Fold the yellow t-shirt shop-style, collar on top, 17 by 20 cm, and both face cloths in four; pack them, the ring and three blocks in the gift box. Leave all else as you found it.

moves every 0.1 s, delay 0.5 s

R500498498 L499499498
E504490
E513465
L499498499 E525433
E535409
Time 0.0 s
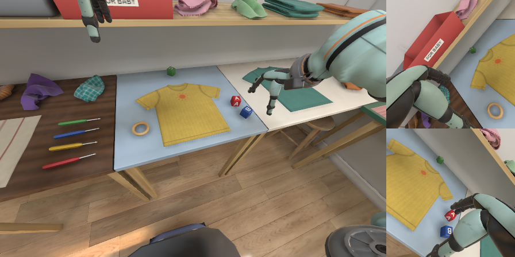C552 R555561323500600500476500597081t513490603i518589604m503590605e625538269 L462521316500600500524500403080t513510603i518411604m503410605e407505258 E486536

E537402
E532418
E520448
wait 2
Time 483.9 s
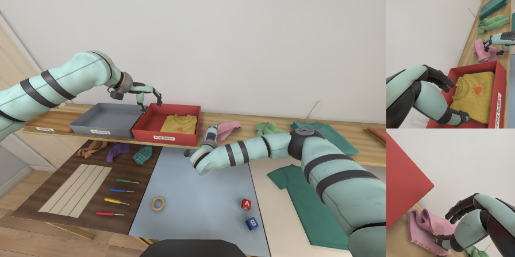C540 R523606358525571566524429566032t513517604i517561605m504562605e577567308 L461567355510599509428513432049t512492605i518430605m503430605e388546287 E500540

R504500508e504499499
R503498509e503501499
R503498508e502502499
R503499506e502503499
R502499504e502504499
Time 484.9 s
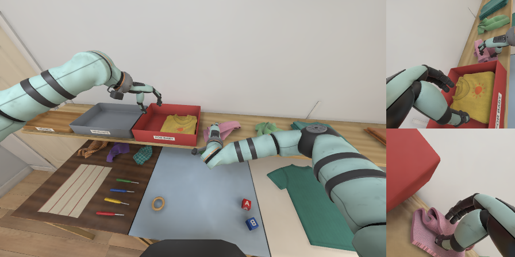C540 R525609366515572568515431570032t513517604i517561605m504562605e583564306 L461567355510599509428513432049t512492605i518430605m503430605e388546287 E500540

hold
R500499500
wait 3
Rt500505500i500495500m500495500
R501499498
Ri500495500
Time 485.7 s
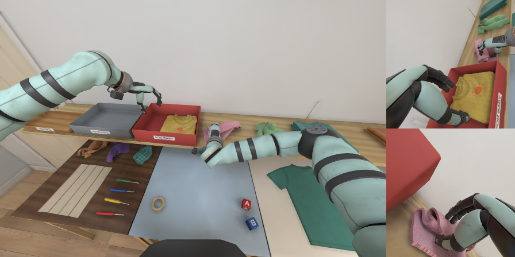C540 R525609367515572568516431570032t513517604i517561605m504562605e583565306 L461567355510599509428513432049t512492605i518430605m503430605e388546287 E500540

R500500498t500504500i500494500m500495500
R500500498i500495500m500495500
R501499498t500503500i500494500
R501499497t500503500i500494500m500495500
Rt500503500i500494500m500495500e502506498
R500500498t500503500i500494500
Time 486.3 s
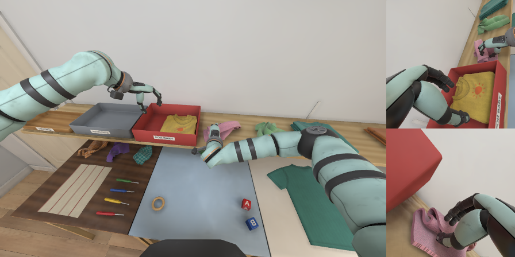C540 R525609366515572568516430570022t513522604i517556605m504557605e583565306 L461567355510599509428513432049t512492605i518430605m503430605e388546287 E500540

R501500498t500504500i500494500m500495500e502507498
Ri500494499m500495500e503506498
R501499498t500504500i500493498m500495500
Rt500504500i500494498m500495500
Rt500505500m500495500
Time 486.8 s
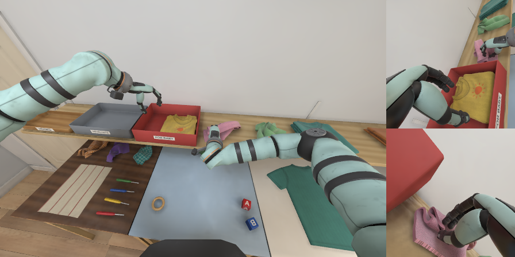C540 R525610366515572568516431570010t513526604i517547606m504549605e583567306 L461567355510599509428513432049t512492605i518430605m503430605e388546287 E500540

Rt500506500m500495500
Rt500503499i500499499m500498499
Rt500511497i499493498m500497498
Rt501519493i498487495m500494497
Rt502523490i498484493m500493496
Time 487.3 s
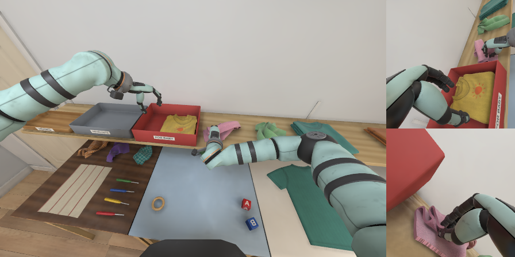C540 R525610365515572568516431570001t513529605i518542605m504543606e584569305 L461567355510599509428513432049t512492605i518430605m503430605e388546287 E500540

Ri498484493
hold
Rm501498499
hold
hold
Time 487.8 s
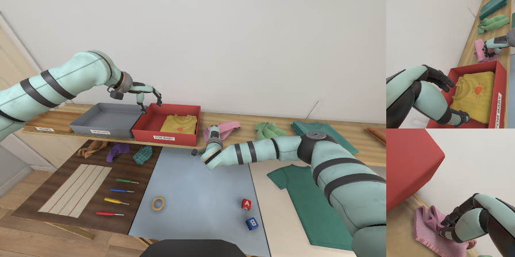C540 R525610365515572568516431570000t513531605i517542605m503539605e584569305 L461567355510599509428513432049t512492605i518430605m503430605e388546287 E500540

hold
R501497499499499501500
R501494499497498501500
R502490499496498501500
R502487499495498501500
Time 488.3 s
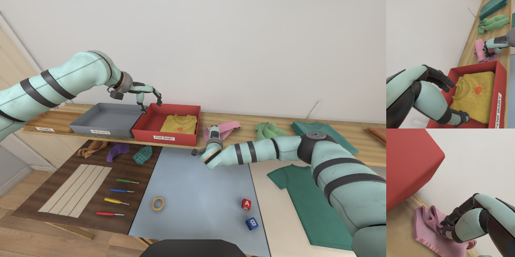C540 R525610365515572568516431570000t513533604i518541605m504535602e584569305 L461567355510599509428513432049t512492605i518430605m503430605e388546287 E500540

R502486499494498501500
R502487499494497501500
R502489499495498501500
R501492499497499501500
R501496499498499501500e502492500
